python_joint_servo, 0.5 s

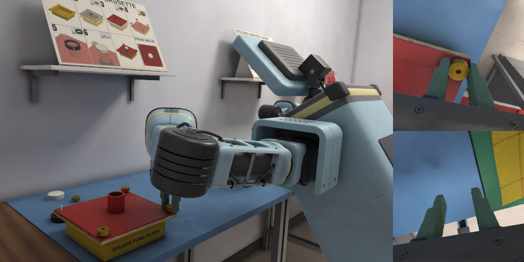R joints 132 51 -87 130 -80 94 -96, 397 -199 91, 0 -1 -100, -9 -100 1, 35. L joints 34 97 8 135 101 -92 -40, 343 386 87, -1 1 -100, -100 -8 1, 25. Torso joints 304. Base. Camera -242 947 410, 66 -74 -15, -74 -67 4
right.servo_j([2.307, 0.892, -1.525, 2.262, -1.393, 1.644, -1.678])
right.gripper.move(0.035)
left.servo_j([0.591, 1.694, 0.146, 2.354, 1.763, -1.609, -0.697])
left.gripper.move(0.025)
torso.move(0.304)
base.move(0.000, 0.000, 0.000)

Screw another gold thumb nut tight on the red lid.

left.servo_j([0.577, 1.670, 0.174, 2.364, 1.746, -1.633, -1.482])
left.gripper.move(0.021)
